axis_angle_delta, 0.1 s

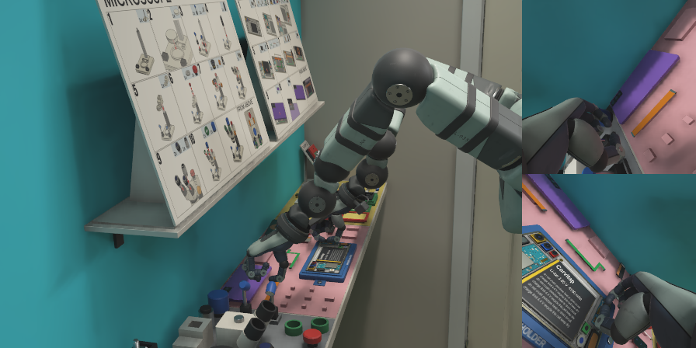R 501 -44 20, 4 0 -100, 100 -5 4, 0, tips 15 30 90, 15 47 92, 6 38 52, -8 35 47. L 559 241 49, 3 12 -99, -99 -9 -4, 6, tips 15 -26 91, 15 -53 91, 5 -36 62, -8 -34 55. Base. Camera 210 1266 591, 31 -91 -28, -95 -31 -5

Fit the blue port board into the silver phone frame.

right position: 0.0 0.0 -0.6; rotation: 0.27 0.67 0.69 0.8; thumb: 0.1 0.5 -0.3; index: 0.1 -0.6 -0.3; middle: 0.0 0.0 0.0; ring: 0.0 0.0 0.0
left position: 0.0 0.0 0.0; gripper: 0.6; thumb: 0.0 0.0 -0.1; index: 0.0 0.1 0.0; middle: 0.0 0.0 0.0; ring: 0.0 0.0 0.0
base: 0.0 0.0 0.0
